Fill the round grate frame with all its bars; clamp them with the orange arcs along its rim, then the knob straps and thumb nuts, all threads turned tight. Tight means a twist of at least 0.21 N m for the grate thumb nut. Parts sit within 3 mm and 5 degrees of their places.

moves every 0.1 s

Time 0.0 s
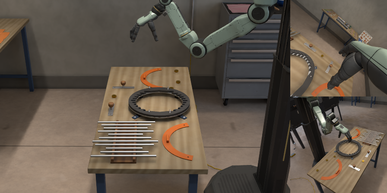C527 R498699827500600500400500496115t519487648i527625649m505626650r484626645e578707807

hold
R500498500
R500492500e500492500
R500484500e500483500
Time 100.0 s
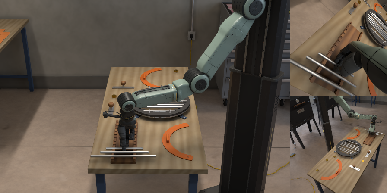C527 R473778661500593463501537593008t520542648i530569649m508568650r487549579e557700681

Rt503524491i498490497m499489495r500500496
Rr500500497
Ri499490496r500500497
Rm499488494r500500497
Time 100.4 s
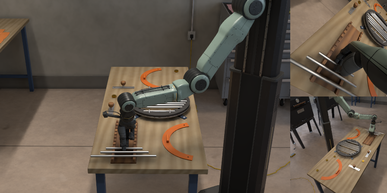C527 R473778661500593463501537593006t520543648i530569649m508569650r487549574e557700681

R500499500r500501497
R500491500
R500481501t502522492r500501497
R500469505
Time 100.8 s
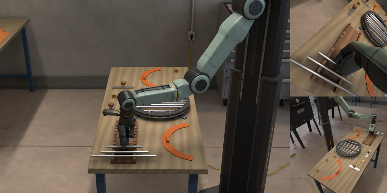C527 R473774661500593463501537593006t520543648i531569649m508568649r487550571e558700681

R501459511501499500500r500501497
R501458522502500500500
R500465533504500500500
R500477543505500499500
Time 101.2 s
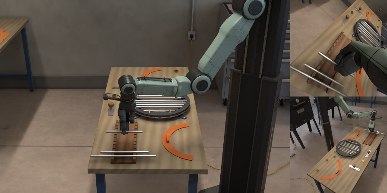C527 R473757670499594466501534594006t520543648i531569649m508568649r487551568e560702685

R500489549505500499500
R501496552506500500500
R502499553506500500500
R504499552506500500500
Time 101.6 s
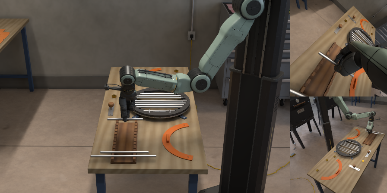C527 R473754693500596473501527596006t520543648i531569649m508568649r487551568e562704692

R506500551507500500500
R507499551507500500500
R508500551506500500500
R510500551506500500500
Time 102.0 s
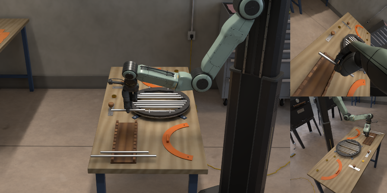C527 R477754716500598482501518598006t520543648i531569649m508568649r487551568e565707698

R512499551507501500500
R513499550507501501500
R514499549507500500500
R516500549507500500500
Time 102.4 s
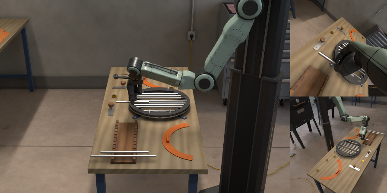C527 R483754739501600491501509600006t520543648i531569649m508568649r487551568e571709704

R517500549506500500500
R518499549506500500500
R520499548507500500500
R521500547507501500500
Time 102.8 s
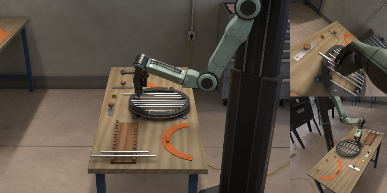C527 R491754761501600500501500600006t520543648i531569649m508568649r487551568e577711709

R523500546507501501500
R524499545507500501500
R525499545506500500500
R526499544506500500500
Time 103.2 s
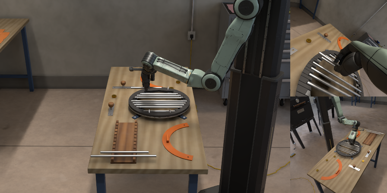C527 R500754779501600508501492600006t520543648i531569649m508568649r487551568e583713712

R527500544507500500500
R528505543507500500500
R527510541506500500500
R523521533505501500500
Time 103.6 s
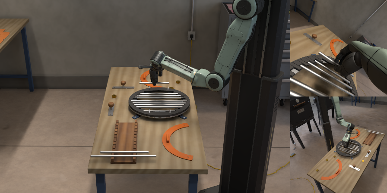C527 R514756801501599517501483599006t520543648i531569649m508568649r487551568e589715715

R517529525504501500500
R509528514503500500500
R503521505
R500512500
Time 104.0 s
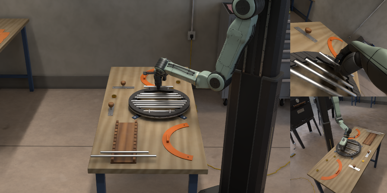C527 R519768808501598520502479598006t520543648i531569649m508568649r487551568e591715716

hold
R500499499
hold
hold
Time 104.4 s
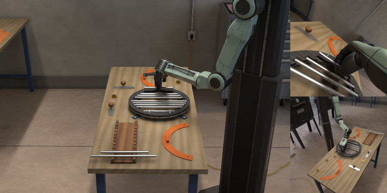C527 R519769808501598521502479598006t520543648i531569649m508568649r487551568e591715715

R501504499500499500500
R501509498
R501510499
R501507499i498489496r500501499
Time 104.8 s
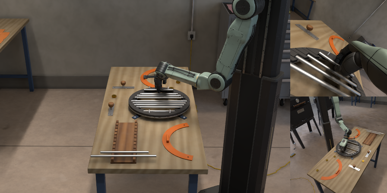C527 R519772808501598521501479598006t520543648i531569649m508568649r487551568e592715715

R501504500500499500500
hold
hold
hold
hold
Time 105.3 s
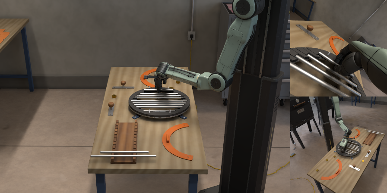C527 R519772808500598521500479598006t520543648i530568649m508568649r487552567e592715715

R500500500500500500500
hold
hold
hold
R500499500500500500500
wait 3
R500500500t501515495i499492497m500492497
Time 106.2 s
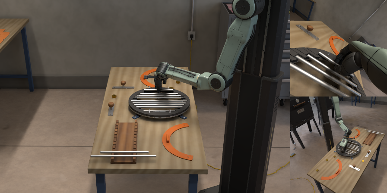C527 R519772808500598522500478598006t520543648i530569649m508568649r487552567e592715715

R500502499t500504499i500498499m500498499
R501503499499500500500t500499500i500501500m500501500
hold
Rt500499500i500501500m500501500
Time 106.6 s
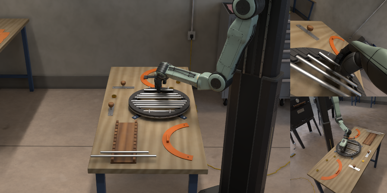C527 R519772808500598521500479598008t520542648i531570649m508569649r487552567e592715715

Rt500499500i500501500m500501500
Rt500498500i500502500m500502500
hold
R501501499t500497500
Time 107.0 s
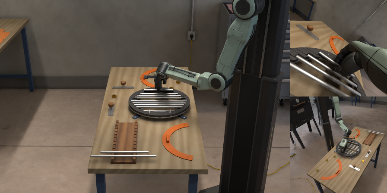C527 R519772808500598521500479598010t520542648i531572649m508570649r487552567e592715715

R501493498
R499482496t500496501m499502501
R495469492499500500500t500498500i500499500m500502500r500499502
R491462485498500499500t500500501i500500501r500497507
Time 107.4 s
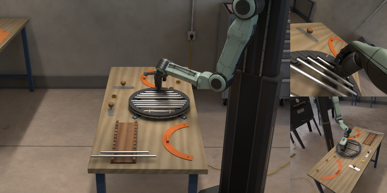C527 R518765806500598520500480598014t520539648i531572649m507572650r487552568e593715714

R483467473497500499500r500497508
R477477463496500500500i500501500r500498508
R473488458495500500500i500501500r500500506
R472495456494500500500r500500504
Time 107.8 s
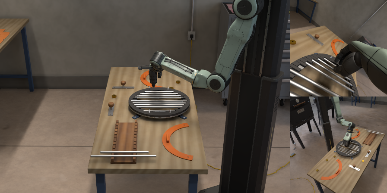C527 R509754791500599515500485599014t520540649i531572650m508573649r487548578e589715712

R472499454493500500500m500500501
R473500453493500500500t500499500
R474500453494500500500
R475500452494500500500
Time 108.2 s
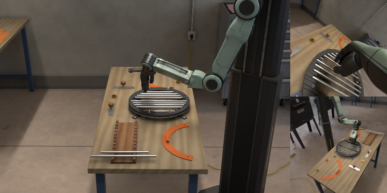C527 R497754771500600507500493600015t520539649i531573650m508573650r487548579e582713710

R477500452493500500500
R478500451493500500500
R480500451493500500500
R481500451494500500500
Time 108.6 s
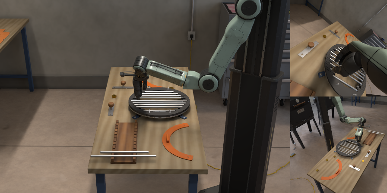C527 R488754749500600498501502600015t520539649i531573650m508573650r487548579e575711706

R483500450494500500500
R484499449493500500500
R485500449493500500500
R486500449494500500500
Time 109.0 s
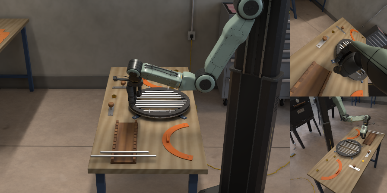C527 R480754727500599489501511599015t520539649i531573650m508573650r487548579e569709701

R488500449494500500500
R489499449493500500500
R491500449493500500500
R492500448493500500500
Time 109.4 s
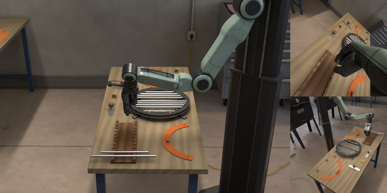C527 R475754704500598481501519598015t520539649i531573650m508573650r487548579e564706694

R494500448494500500500
R495500448494500500500
R497500448494500500500
R498500448493500500500
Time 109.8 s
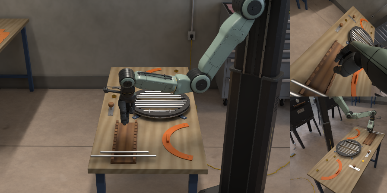C527 R473754680500596473501527596015t520539649i531573650m508573650r487548579e560703687

R498503448493500500500
R499508450494500500500
R499517457495500500500
R500525467496500500500
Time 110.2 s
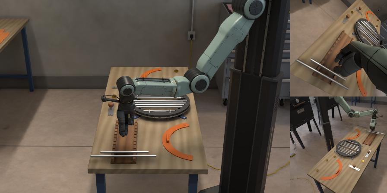C527 R472757660500594466501534594015t520539649i531573650m508573650r487548579e557699679

R500525481
R500520494
R500510499499499501500
hold
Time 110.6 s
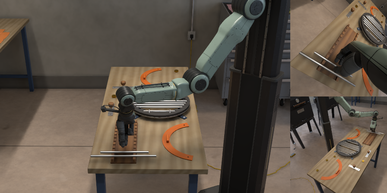C527 R472766653500593463501537593015t520539649i531573650m508573650r487548579e556698677

hold
hold
hold
R501507501
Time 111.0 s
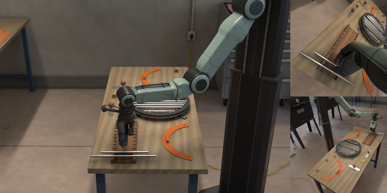C527 R472766653499593463501537593015t520539649i531573650m508573650r487548579e557699677

R503514501
R504520500
R503522500500500499500
R502519500
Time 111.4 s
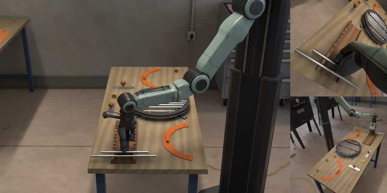C527 R473775653500593463501537593015t520539649i531573650m508573650r487548579e557699677

R500513500
R500506500
hold
hold
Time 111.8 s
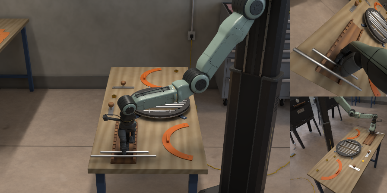C527 R473778653500593463501537593015t520539649i530572650m508573650r487548579e556698677

R500501500i500502501
hold
Ri501503501
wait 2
Rt500504500i500498501m500496500
Rt500505500i500496500m500494500
Rt500505500i500495500m500494500
